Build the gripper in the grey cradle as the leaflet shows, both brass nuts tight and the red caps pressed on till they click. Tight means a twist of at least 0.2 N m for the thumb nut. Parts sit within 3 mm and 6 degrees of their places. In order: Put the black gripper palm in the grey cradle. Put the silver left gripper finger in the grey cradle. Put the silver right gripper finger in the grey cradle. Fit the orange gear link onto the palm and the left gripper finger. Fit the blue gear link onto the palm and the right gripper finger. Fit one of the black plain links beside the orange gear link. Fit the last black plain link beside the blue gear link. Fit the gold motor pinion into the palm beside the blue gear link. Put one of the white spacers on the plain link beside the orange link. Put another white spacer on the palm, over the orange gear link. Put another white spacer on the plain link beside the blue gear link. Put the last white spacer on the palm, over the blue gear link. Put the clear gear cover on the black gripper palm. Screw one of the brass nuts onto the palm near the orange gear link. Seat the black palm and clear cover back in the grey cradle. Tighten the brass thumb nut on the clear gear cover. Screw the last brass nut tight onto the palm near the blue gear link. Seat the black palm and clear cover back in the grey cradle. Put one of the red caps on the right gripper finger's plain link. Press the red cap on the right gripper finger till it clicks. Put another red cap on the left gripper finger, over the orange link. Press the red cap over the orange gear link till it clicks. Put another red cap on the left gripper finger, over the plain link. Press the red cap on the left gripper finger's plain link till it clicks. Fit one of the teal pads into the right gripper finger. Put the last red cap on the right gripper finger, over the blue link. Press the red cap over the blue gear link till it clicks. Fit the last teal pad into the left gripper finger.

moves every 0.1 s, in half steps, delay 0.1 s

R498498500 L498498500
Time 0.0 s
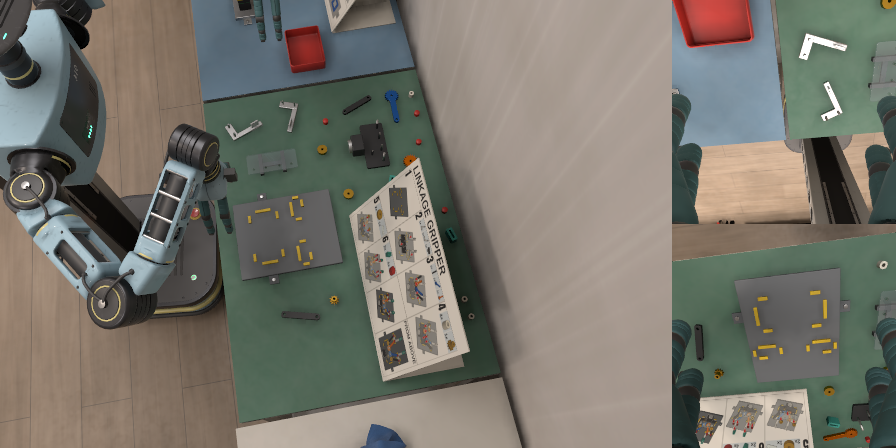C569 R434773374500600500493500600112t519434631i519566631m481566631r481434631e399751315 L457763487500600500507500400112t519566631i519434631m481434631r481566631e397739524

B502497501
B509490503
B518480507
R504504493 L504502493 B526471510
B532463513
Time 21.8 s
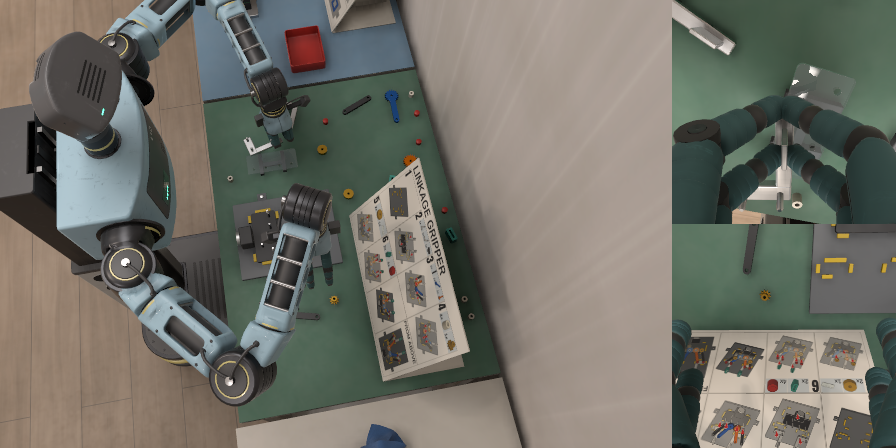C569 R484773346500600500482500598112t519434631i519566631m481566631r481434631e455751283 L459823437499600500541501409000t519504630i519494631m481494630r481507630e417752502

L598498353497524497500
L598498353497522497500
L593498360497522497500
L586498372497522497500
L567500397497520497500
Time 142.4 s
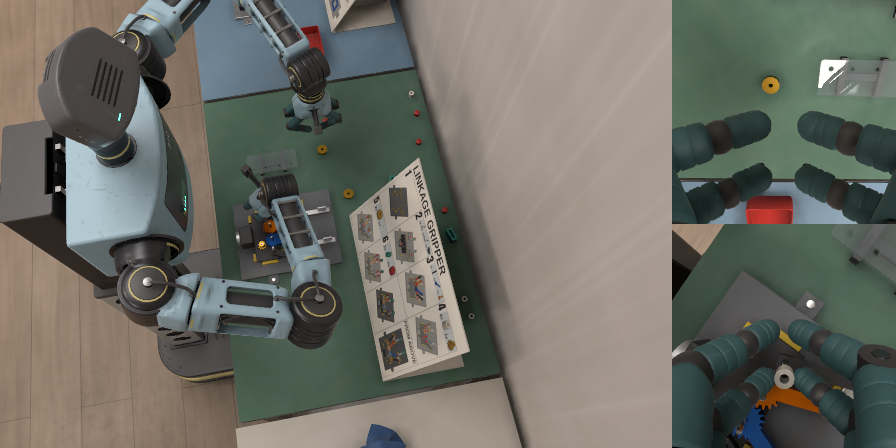C569 R449822393470591528569500573004t519490630i519510630m481514631r481487631e484749307 L481796432499600502402500482013t519515609i519485609m481485609r481514609e432728488

R498508499
R498506499
R500504498
R500502498
hold
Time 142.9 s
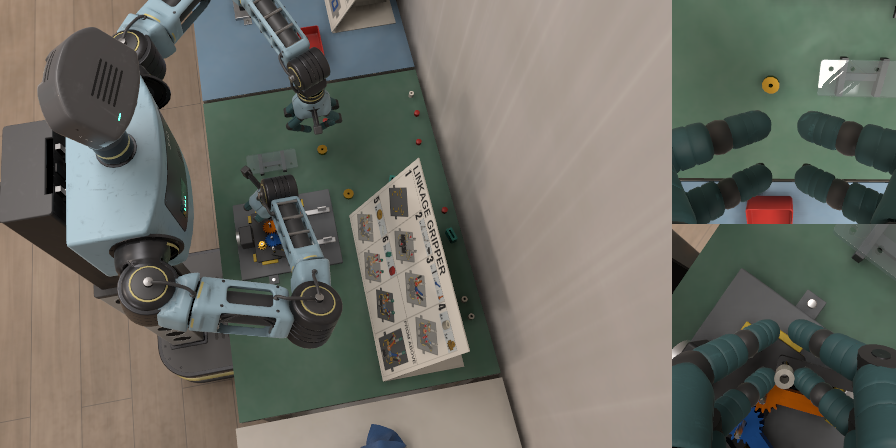C569 R449823394470591528569500573004t519490630i519510630m481514631r481487631e484750308 L481796432499600502402500482013t519515609i519485609m481485609r481514609e432728488

hold
R498500499
hold
hold
hold
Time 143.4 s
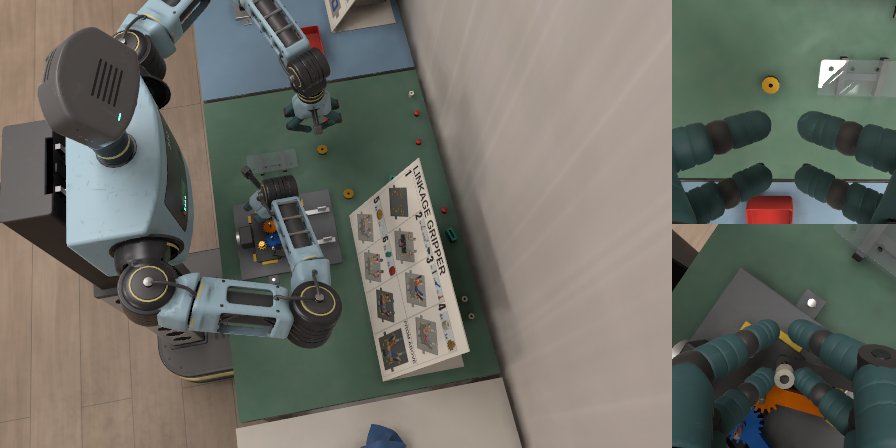C569 R449823393470591528569500573004t519490630i519510630m481514631r481487631e484750308 L481796432499600502402500482013t519515609i519485609m481485609r481514609e432728488

hold
R498502499498500500500
R498506499498500499500
R498510499
R498512499
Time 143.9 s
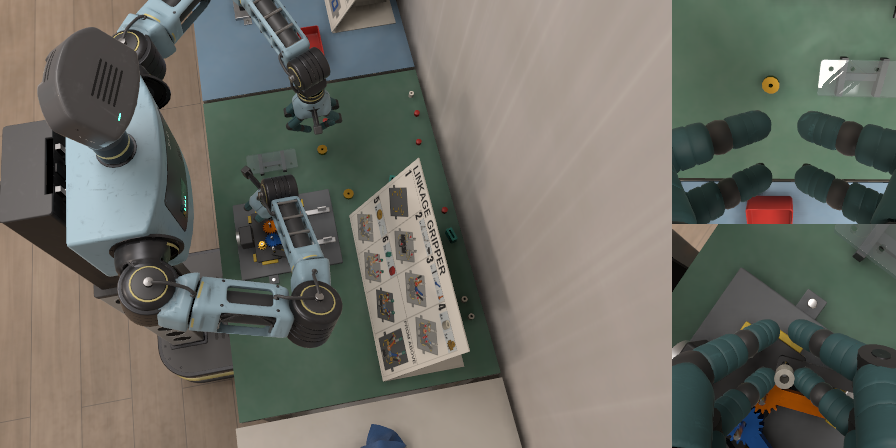C569 R448824394470591527569501573004t519490630i519510630m481514631r481487631e484750308 L481796432499600502402500482013t519515609i519485609m481485609r481514609e432728488

R498510499
R498510499
R498508499
R500508498
hold
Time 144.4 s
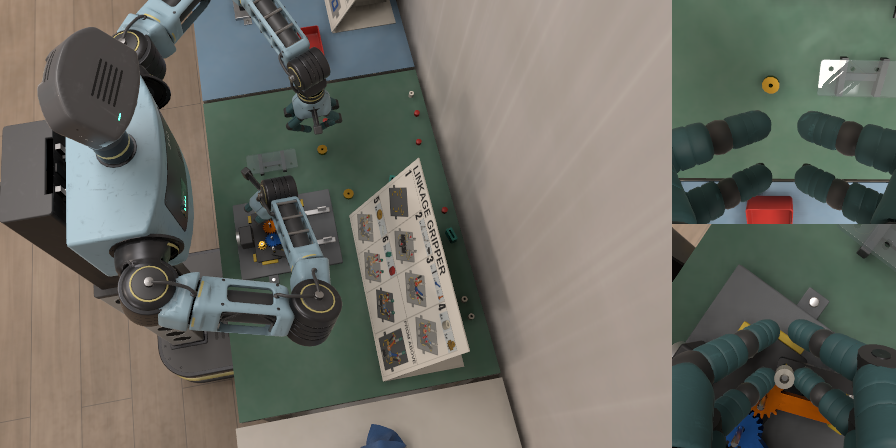C569 R448826394471592527569501573004t519490630i519510630m481514631r481487631e483751309 L481796432499600502402500482013t519515609i519485609m481485609r481514609e432728488

hold
R498500499
hold
hold
hold
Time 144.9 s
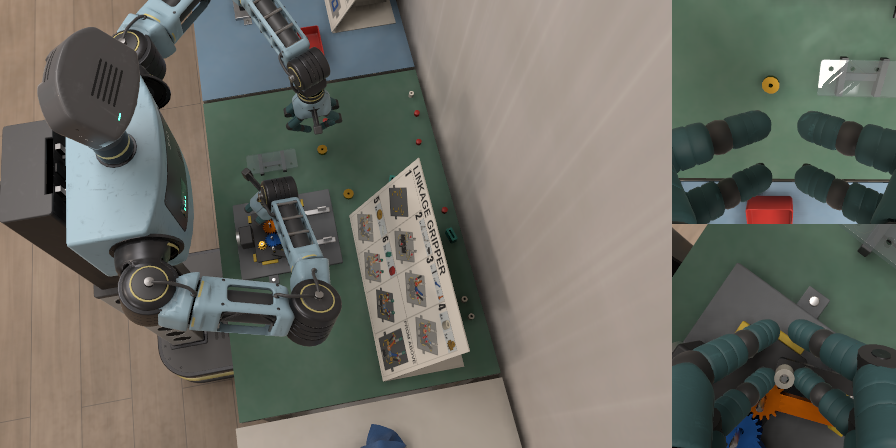C569 R448827394471592527569501573004t519490630i519510630m481514631r481487631e483751309 L481796432499600502402500482013t519515609i519485609m481485609r481514609e432728488

hold
hold
R498498499
hold
hold
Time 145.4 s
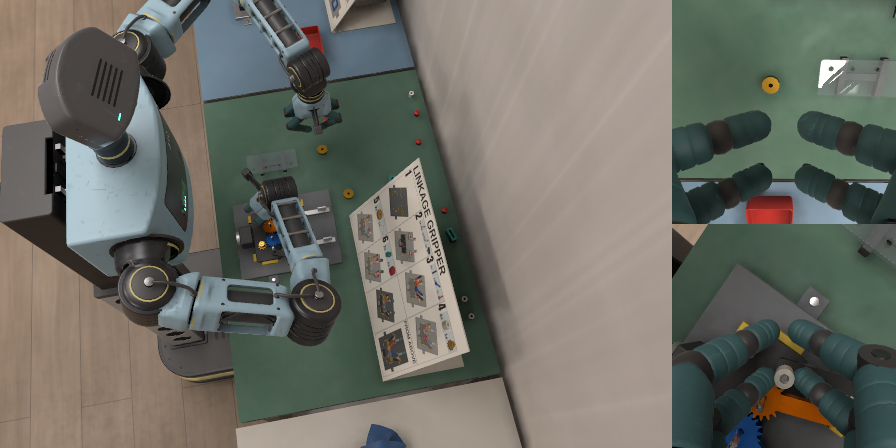C569 R448827394471592527569501573004t519490630i519510630m481514631r481487631e483751309 L481796432499600502402500482013t519515609i519485609m481485609r481514609e432728488

R498504499
R498508499500502502500
R498516499
R500520498
R500518498500500500500
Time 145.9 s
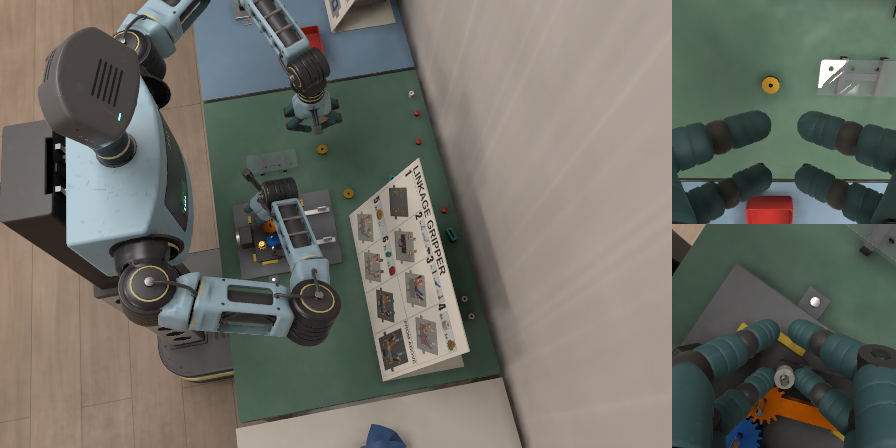C569 R448828394470591527569501572004t519490630i519510630m481514631r481487631e483752309 L481796432499600502402500482013t519515609i519485609m481485609r481514609e432728488

R500514498
hold
hold
hold
hold
Lt500502503i500498503m500498503r500502503
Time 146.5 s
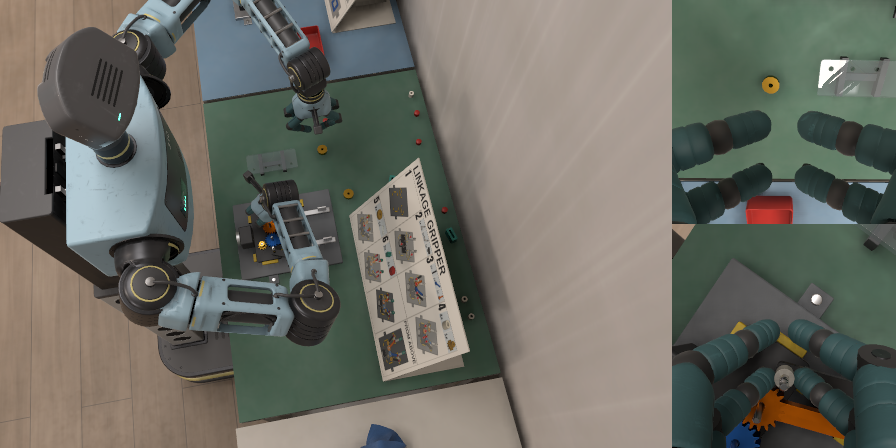C569 R448831394470591527569501572004t519490630i519510630m481514631r481487631e482753309 L481796432499600502402500482013t519515609i519485609m481485609r481514609e432728488

Lt500513514i500487514m500488514r500513514
Lt500529522i500469522m500469522r500531522
Lt500540519i500457519m500457519r500544519
Lt500538509i500461510m500461510r500539510
Lt500523501i500477502m500477502r500523502
Lt500511499i500488499m500488499r500512499
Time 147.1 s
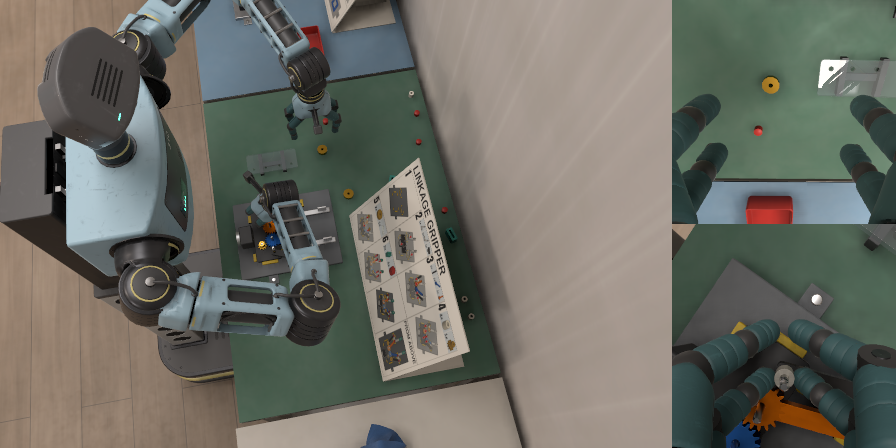C569 R448831394470591527569501572004t519490630i519510630m481514631r481487631e482753309 L481796432499600502402500482093t519555633i519446632m481446633r481554632e432728488

Lt500503499i500495499m500495499
Lm500497499
Rm500498499r500502499
Rt500497500i500503500m500500499r500499499
Rt500493501i500506501m500503500r500496500
Rt500493501i500507501m500504501r500496500
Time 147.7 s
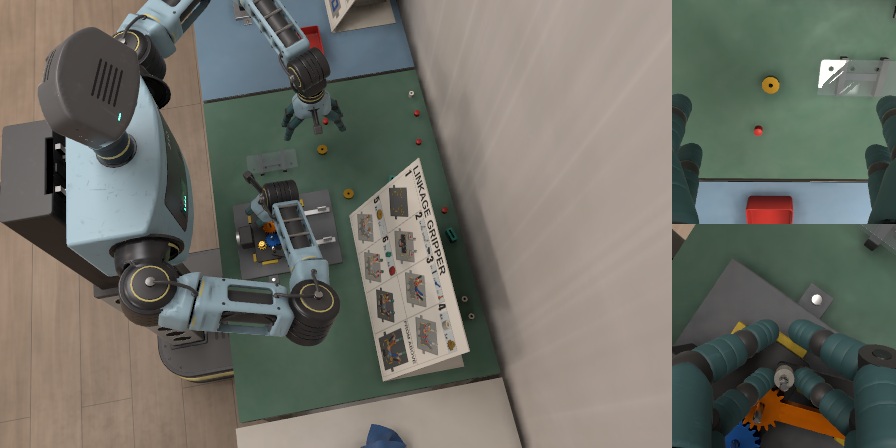C569 R448831394470591527569501572007t519488630i519511630m481514631r481486631e482753309 L481796432499600502402500482112t519566631i519434631m481434631r481566631e432728488

Rr500496500
Rm500503500r500498500
Rt500499500
Ri500501500
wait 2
R498488499 L502500501498496499500t500488500i500512500m500512500r500488500
R498474499 L507502504498492499500
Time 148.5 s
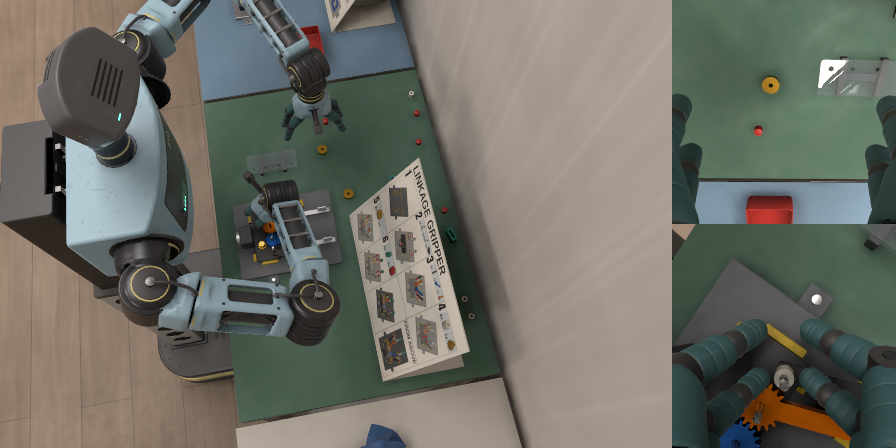C569 R448831394470591527569501572019t519482631i519518631m481518631r481482631e482753309 L481796432499600502402500482112t519566631i519434631m481434631r481566631e432728488

R501458494500502500500 L515506513493486498500t500490499i500511499m500511499r500489499
R507450486500504500500 L523510519489478497500t500490499i500510499m500510499r500490499
R520456464500512500500 L536514528485468496500t500489500i500511500m500511500r500489500
R534468438500522500500 L546516538482460492500t500488500i500512500m500512500r500488500
R555476404500530500500 L557522548479456491500t500488500i500512500m500512500r500488500
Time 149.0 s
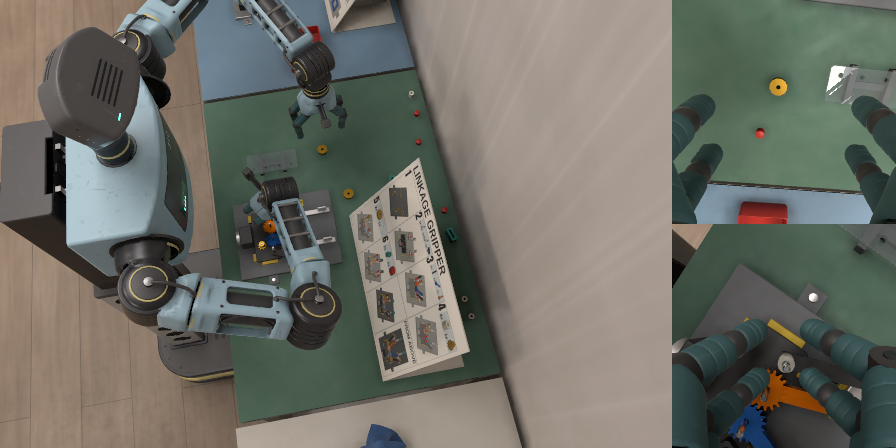C569 R449824393471591528570501571019t519482631i519518631m481518631r481482631e483750306 L484797434500600497404500473084t519550631i519449631m481449631r481551631e430729489

R571480376500536500500 L567526554478452487500t500488500i500511500m500512500r500489500
R582480354500540500500 L572528559478450485500t500488500i500512500m500512500r500488500
R588482345500542500500 L577530562480448484500t500488500i500512500m500512500r500488500
R589482340500544500500 L578530565481448482500t500488500i500512500m500512500r500488500
R589482342500544498500 L578532567481448480500t500492500i500512500m500512500r500488500
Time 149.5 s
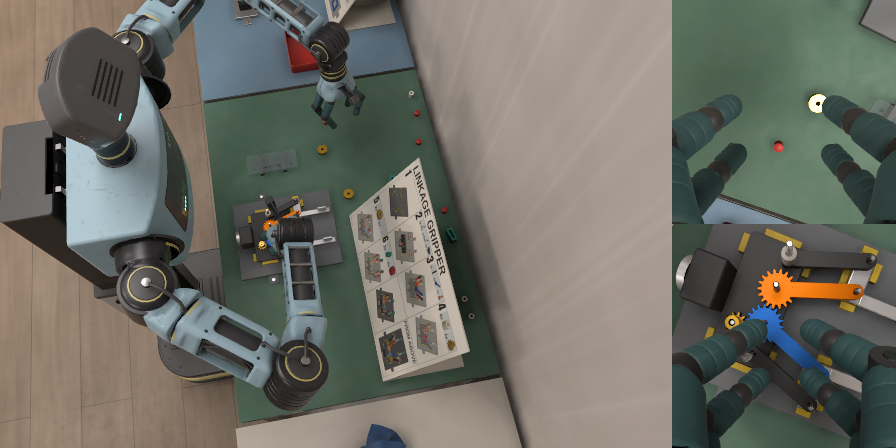C569 R464819369479591535586501551019t519482631i519518631m481518631r481482631e476743278 L498803445511598483419499442045t519529631i519468631m481468631r481533631e426733491

R582482354498542499500 L578532567482448478500t500495500i500506500m500505500r500494500
R573484369498540499500 L578532565484448477500t500496500i500506500m500505500r500494500
R556488400498532500500 L578532565486448477500t500497499i500504499m500504499r500496499
R540492428498524500500 L580532565488448476500t500491497i500513496m500513496r500487496
R523496457 L580532565489448474500t500497499i500504499m500504499r500495499
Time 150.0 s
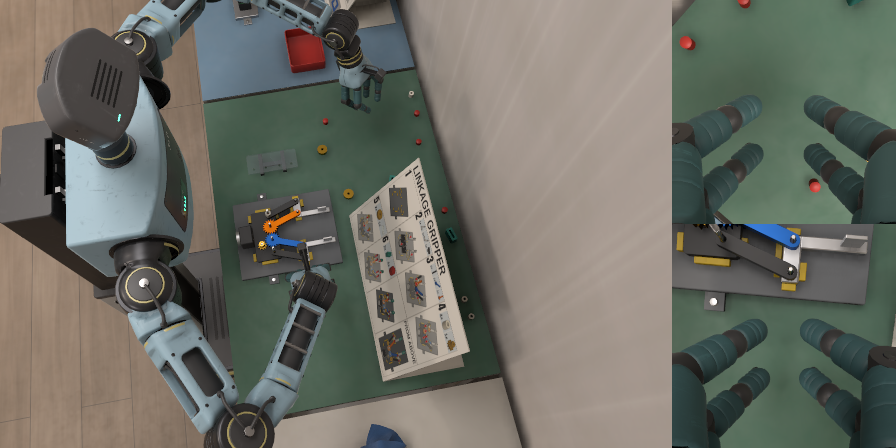C569 R479816344489591539596500528019t519482631i519518631m481518631r481482631e455737255 L513809457528593478441499419025t519520631i519479631m481478631r481522631e427737490

R511498479 L580532565489448474500t500494498i500509497m500509497r500491497
L579532563491448471500t500504502i500495502m500496502r500504502e528520481
R500500498500502500500 L577532563493448473500i500495502
L574530560497448472500
L571528557499448471500
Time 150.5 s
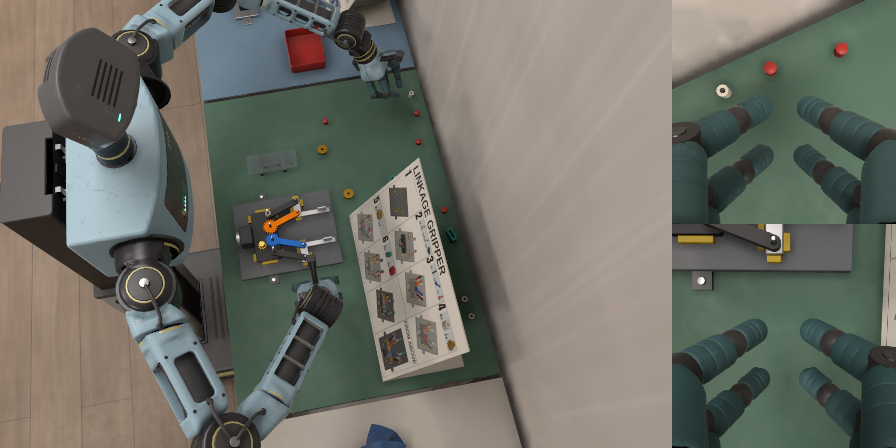C569 R483815337492592539598500520019t519482631i519518631m481518631r481482631e452736253 L531816471551585487476499403017t519517631i519484630m481484630r481516630e432742487

L566524550501450471500t500501500
L558524542502454473500
L547522532501462477500
L537520524502470481500
L524518515501478487500
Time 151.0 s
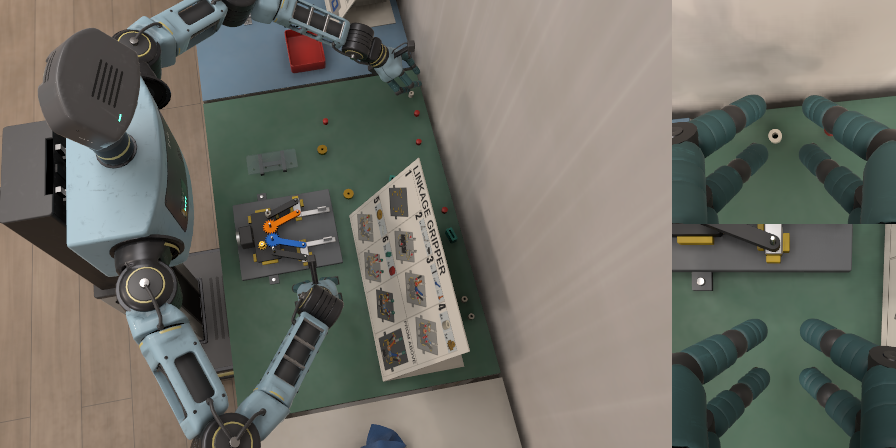C569 R483815337492591540598500519019t519482631i519518631m481518631r481482631e452736253 L545821482566575506508500400022t519519631i519481631m481481631r481519631e439747481

L515514509502486491500
L507510502
hold
hold
hold
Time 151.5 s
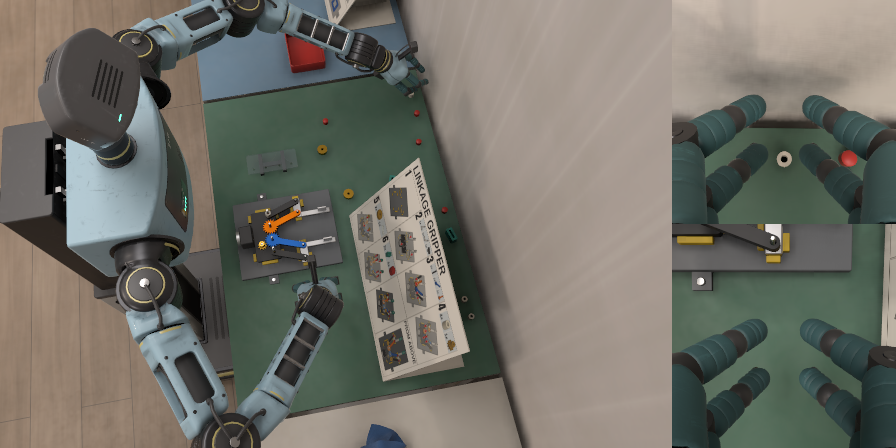C569 R483815337492591540598500519019t519482631i519518631m481518631r481482631e452736253 L548824484570571512518500402022t519519631i519481631m481481631r481519631e441750477

hold
L498508499
L496520499
L495534497502500501500
L496542499
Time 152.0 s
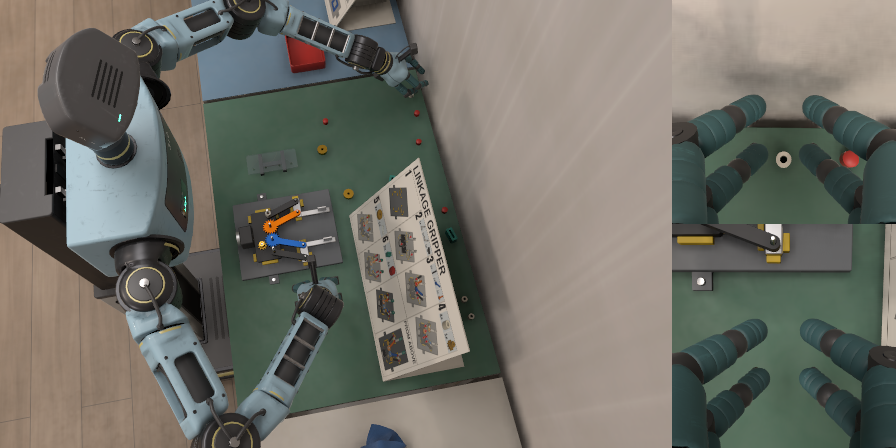C569 R483815337492591540598500519019t519482631i519518631m481518631r481482631e452736253 L548826484570571513518500402022t519519631i519481631m481481631r481519631e442751477

L497542497
L498540499
L498532499
L496526501
L496520499
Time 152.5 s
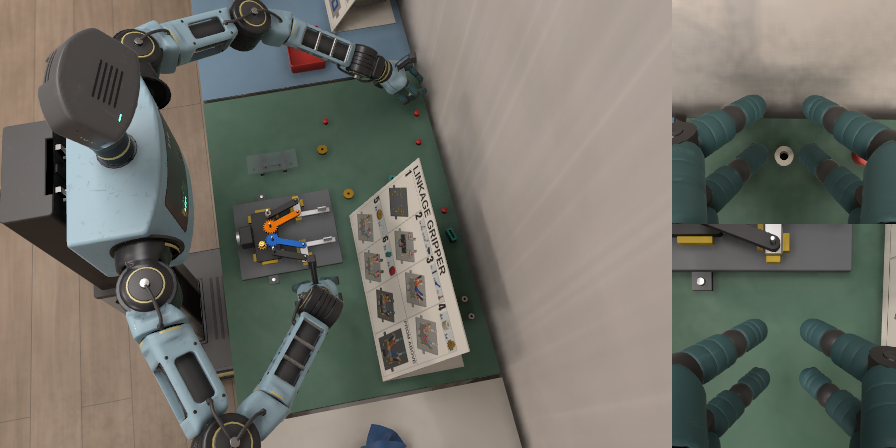C569 R483815337492591540598500519019t519482631i519518631m481518631r481482631e452736253 L548834484569571513518501402022t519519631i519481631m481481631r481519631e444755472

L496514501
hold
hold
Lr500501500
hold
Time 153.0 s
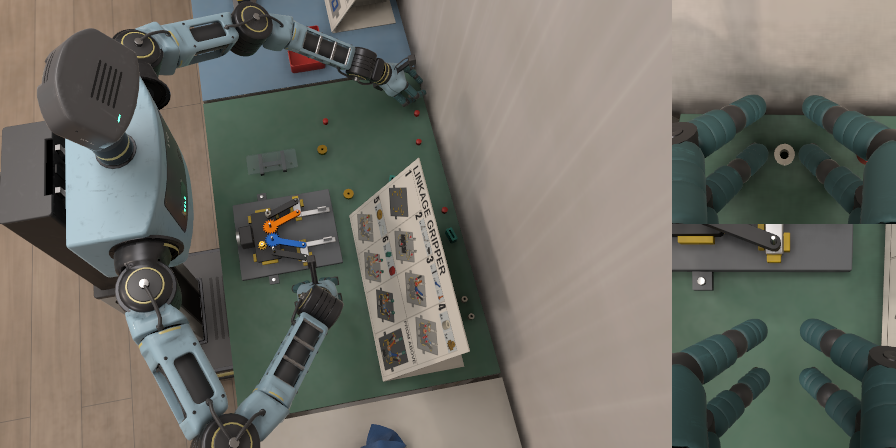C569 R483815336492591540598500519019t519482631i519518631m481518631r481482631e452736253 L548836484569571513518501402022t519519631i519481631m481481631r481518631e445757470

hold
L496504499t500495500i500505500m500505500r500496500
hold
L496506499t500495500i500506500m500505500
Lt500495500i500506500m500505500r500495500
L496506501i500504500m500504500r500495500
Lr500495500
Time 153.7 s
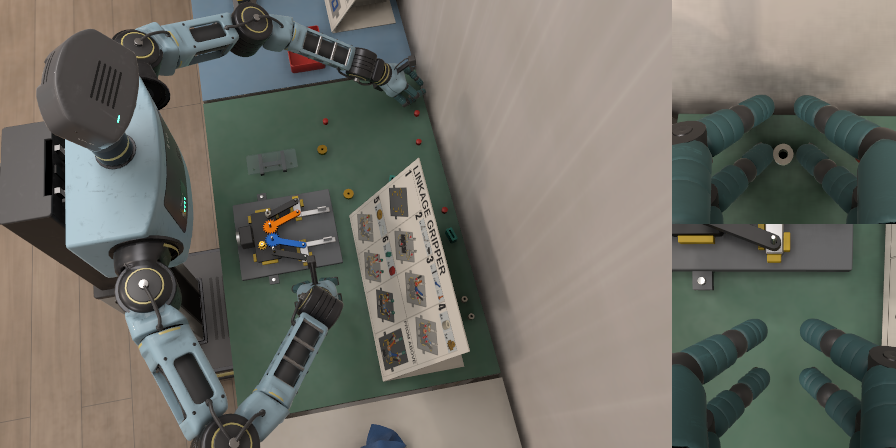C569 R483815336492591540598500519019t519482631i519518631m481518631r481482631e452736253 L548836484570571513518500402010t519513631i519487631m481486631r481517631e445757470

Lm500501500r500498500
Lt500498499i500503499m500503499r500497499
Lt500499500i500501500m500502500r500495500
Lt500501500
L497504503t500501500i500499500m500502500r500494500
L497494505r500492499
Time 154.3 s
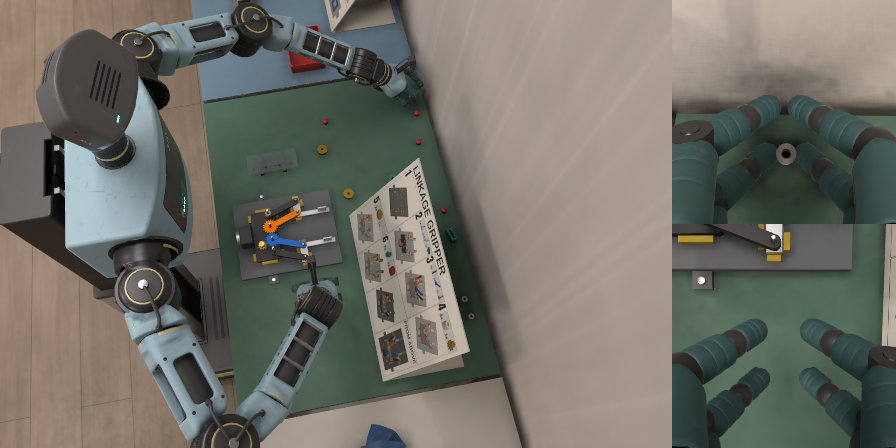C569 R483815336492591540598500519019t519482631i519518631m481518631r481482631e452736253 L548836483570571513518500402004t519510631i519490631m481488632r481515632e445757470

L497480505
L497450505m500503499r500492498
L496424501
L490414494500504498500m500505498r500493497
L482426486500510498500
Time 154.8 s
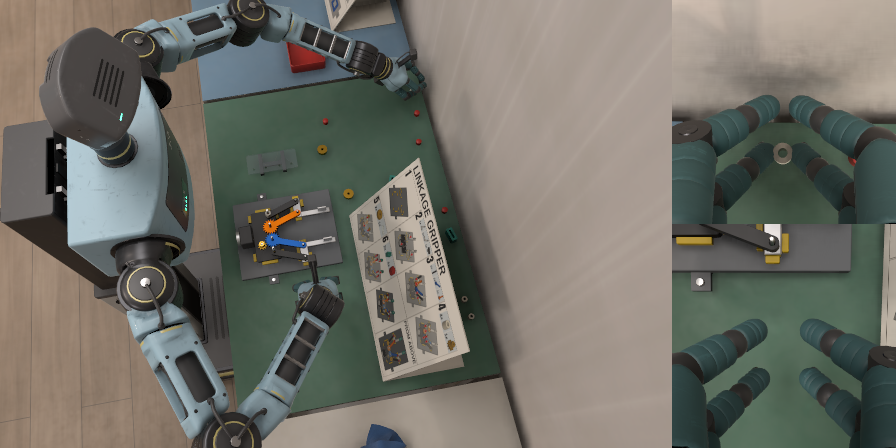C569 R483815337492591540598501519019t519482631i519518631m481518631r481482631e452736253 L548831484569571514519501402005t519511631i519490631m481487632r481512632e443754474

L465450467500522500500m500506497r500493497
L445472445500536500500m500507497
L418488419498550500500r500493497e441466552
L396494396498560500500m500508497
R498498499 L380498379498566500500
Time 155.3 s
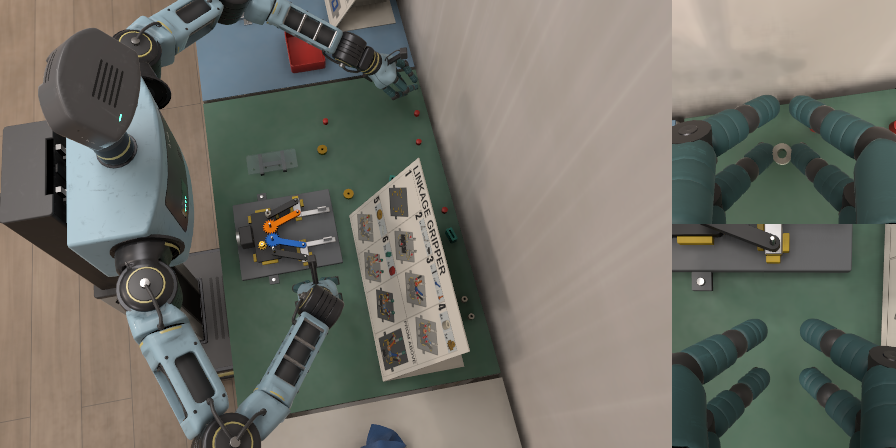C569 R483815337492591540598501519019t519482631i519518631m481518631r481482631e452736253 L540821475571570500498501400005t519511631i519489631m481487632r481511632e434747484

L373500368498568500500m500509497
L370500365498570500500
L370502363498570500500m500510497
L370500363499570502500
L370500363497570503500m500510496
